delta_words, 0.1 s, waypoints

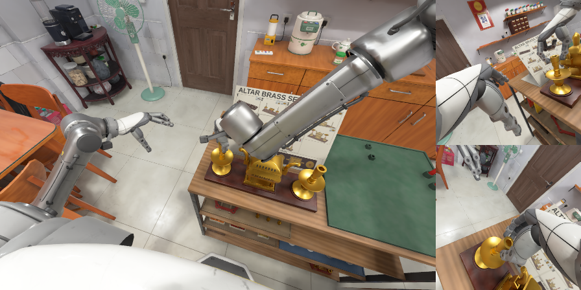R 16 475 389, 2 100 0, -20 0 98, 31, tips 15 27 134, 26 74 135, 7 74 136, -11 44 71. L -218 475 427, 44 89 12, -55 38 -75, 104, tips 9 10 133, 25 -112 135, 6 -113 135, -11 -113 131. Base. Camera 652, 0 78 63, 100 0 0

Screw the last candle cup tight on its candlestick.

R right 0 tipnear 1 ccw 29 tipleft 1 close 1t500500500i500500500r500500499 L left 1 near 1 tipaway 0 B500499500
